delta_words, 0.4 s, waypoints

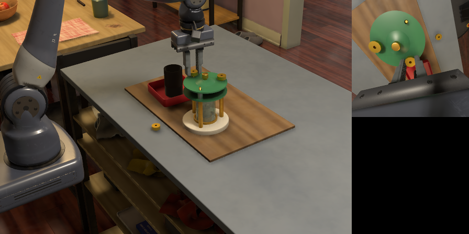R 22 675 1358, 0 100 0, -92 0 -38, 23. Base. Camera 842, -2 52 85, 100 4 0

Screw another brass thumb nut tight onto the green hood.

R right 1 down 1 cw 48 tipright 1 close 23 B500500500
